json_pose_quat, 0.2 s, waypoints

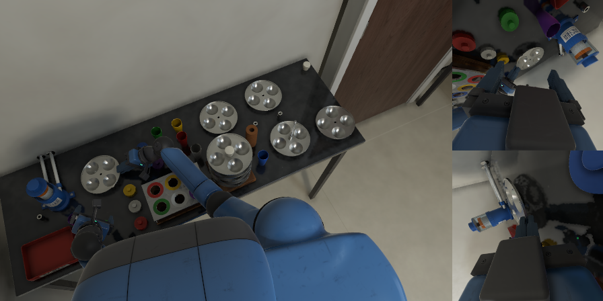R 655 97 32, 24 82 -52, -15 -50 -85, 5. L 474 216 160, 64 0 -77, 58 65 49, 94. Base. Camera 9 -62 1234, 39 -18 -90, -47 -88 -3
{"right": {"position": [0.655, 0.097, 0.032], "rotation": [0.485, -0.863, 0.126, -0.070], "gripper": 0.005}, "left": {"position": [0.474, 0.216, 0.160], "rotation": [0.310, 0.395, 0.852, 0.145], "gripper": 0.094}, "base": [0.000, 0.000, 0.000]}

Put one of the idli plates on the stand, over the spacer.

{"right": {"position": [0.655, 0.097, 0.055], "rotation": [0.549, -0.823, 0.120, -0.080], "gripper": 0.000}, "left": {"position": [0.473, 0.216, 0.160]}}
